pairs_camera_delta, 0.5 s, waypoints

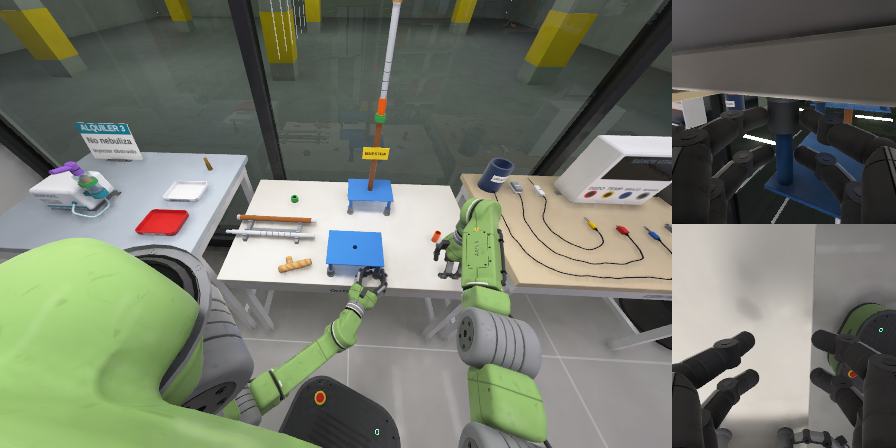R 366 143 758, 0 66 75, -6 75 -66, 46, tips 19 -31 147, 18 31 147, -18 31 147, -18 -31 147. L 145 174 803, 52 -57 63, -85 -43 31, 24, tips 19 20 144, 18 -20 145, -18 -16 146, -18 17 145. Base. Camera 1460, 0 -66 -75

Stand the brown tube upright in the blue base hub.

R: position x=+0 y=+0 z=-1 rotation rx=-0.1 ry=+0.2 rz=+0.3 grip=+1 thumb thumb_x=+0 thumb_y=+0 thumb_z=+0 index index_x=+0 index_y=+0 index_z=-1 middle middle_x=+0 middle_y=+0 middle_z=-1 ring ring_x=+0 ring_y=+0 ring_z=-1 | L: position x=-23 y=+23 z=-31 grip=+23 thumb thumb_x=+0 thumb_y=+12 thumb_z=+3 index index_x=+0 index_y=-12 index_z=+1 middle middle_x=+0 middle_y=-16 middle_z=+0 ring ring_x=+0 ring_y=+15 ring_z=+1 | base forward=+0 left=+0 turn_left=+0.0
